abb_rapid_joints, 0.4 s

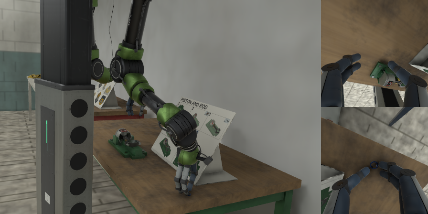R joints 92 -25 95 37 -83 65, 135 -400 21, -4 -3 -100, -97 -23 4, 21, tips 0 -19 145, 12 18 147, -12 19 147. L joints 22 0 91 46 -107 84, 416 259 134, -11 -14 -98, 11 -99 13, 62, tips 0 40 146, 12 -39 147, -12 -39 147. Torso joints 830. Base. Camera -572 -1014 451, 67 73 -17, 74 -67 6
T_ROB_R: MoveAbsJ [92.1,-24.5,95.3,36.7,-83.0,65.4], vmax, fine, tool0;
T_ROB_R: g_MoveTo 20.6;
T_ROB_R: Set_thumb [0.0,-19.4,145.3];
T_ROB_R: Set_index [11.5,18.1,146.7];
T_ROB_R: Set_middle [-11.5,18.5,146.6];
T_ROB_L: MoveAbsJ [21.8,-0.4,91.3,46.0,-107.5,84.3], vmax, fine, tool0;
T_ROB_L: g_MoveTo 61.6;
T_ROB_L: Set_thumb [0.0,40.0,145.8];
T_ROB_L: Set_index [11.5,-38.7,146.7];
T_ROB_L: Set_middle [-11.5,-38.8,146.9];
Set_torso [830.4];
Set_base [0.0,0.0,0.0];

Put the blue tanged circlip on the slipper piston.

T_ROB_R: MoveAbsJ [92.1,-24.2,94.2,36.8,-82.3,64.9], vmax, fine, tool0;
T_ROB_R: g_MoveTo 18.7;
T_ROB_R: Set_thumb [0.0,-17.4,145.3];
T_ROB_R: Set_index [11.5,15.7,146.8];
T_ROB_R: Set_middle [-11.5,16.0,146.6];
T_ROB_L: g_MoveTo 62.2;
T_ROB_L: Set_thumb [0.0,39.9,145.9];
T_ROB_L: Set_index [11.5,-39.1,146.8];
T_ROB_L: Set_middle [-11.5,-39.7,146.9];
